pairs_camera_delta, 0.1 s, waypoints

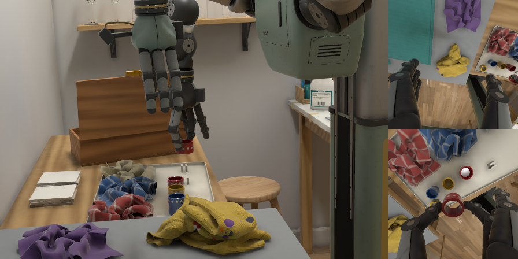R -25 29 1499, 3 98 21, 41 -20 89, 37, tips 0 -29 144, 23 84 143, 0 26 146, -23 86 142. L -66 -59 1113, 6 97 22, -22 -20 95, 126, tips 0 76 145, 23 -74 147, 0 -74 147, -23 -74 147. Base. Camera 511, -5 -98 -22

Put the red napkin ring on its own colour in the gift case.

R: position x=-36 y=-46 z=+42 rotation rx=+0.7 ry=+10.9 rz=+2.2 grip=-14 thumb thumb_x=+0 thumb_y=+10 thumb_z=-2 index index_x=+0 index_y=-2 index_z=+1 middle middle_x=+0 middle_y=-16 middle_z=-5 ring ring_x=+0 ring_y=+0 ring_z=+0 | L: position x=+0 y=+0 z=+0 rotation rx=-0.2 ry=-0.2 rz=+0.5 | base forward=+0 left=+0 turn_left=+0.0
